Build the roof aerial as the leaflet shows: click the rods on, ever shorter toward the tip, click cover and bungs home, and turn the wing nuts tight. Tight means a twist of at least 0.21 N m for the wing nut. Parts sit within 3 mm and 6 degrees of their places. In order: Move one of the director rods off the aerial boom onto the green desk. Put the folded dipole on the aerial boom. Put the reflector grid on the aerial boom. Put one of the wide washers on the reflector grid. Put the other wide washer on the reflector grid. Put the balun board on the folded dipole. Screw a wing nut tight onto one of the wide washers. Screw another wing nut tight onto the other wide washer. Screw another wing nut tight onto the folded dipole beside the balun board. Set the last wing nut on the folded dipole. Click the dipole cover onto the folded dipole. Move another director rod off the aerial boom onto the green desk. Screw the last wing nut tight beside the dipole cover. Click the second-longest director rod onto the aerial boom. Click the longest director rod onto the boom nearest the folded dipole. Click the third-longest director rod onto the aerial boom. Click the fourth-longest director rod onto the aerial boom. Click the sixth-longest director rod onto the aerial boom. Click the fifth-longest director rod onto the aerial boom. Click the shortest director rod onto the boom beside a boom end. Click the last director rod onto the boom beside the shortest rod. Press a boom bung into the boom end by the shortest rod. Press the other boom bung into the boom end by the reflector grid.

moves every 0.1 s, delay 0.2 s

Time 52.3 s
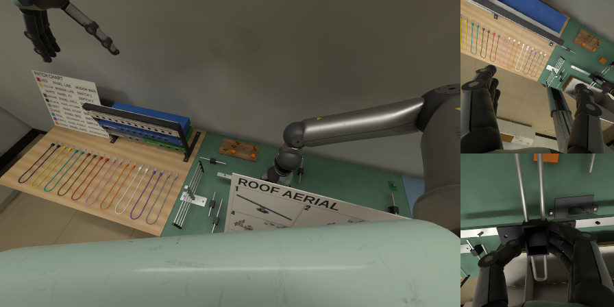C559 R546673315502600500596498473034t500473644i523524646m500525646r477525646e607563310 L409558357500600500600500506126t500576645i523426647m500426647r477426647e405488282

hold
R501499500
R500500499
R500501499
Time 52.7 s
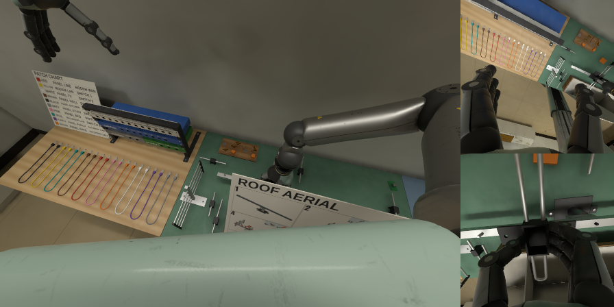C559 R546672316502600500596498473034t500473644i523524646m500525646r477524646e607563310 L409558357500600499600500506126t500576645i523426647m500426647r477426647e405488281

R500501499
R500501499
hold
R500500499
R501499499
hold
R502498499
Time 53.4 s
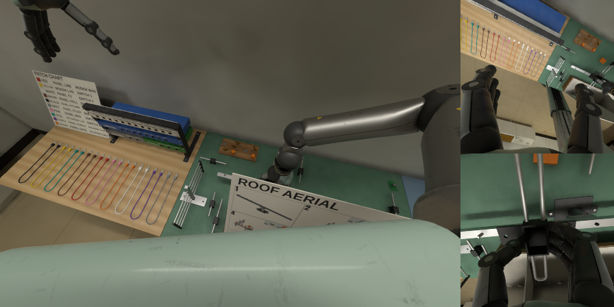C559 R546673316502600500596498473034t500473644i523524646m500525646r477525646e607563310 L409558357500600500600500506126t500576645i523426647m500426647r477426647e405488282

R502498499
R501499499
R501501499
R500501499
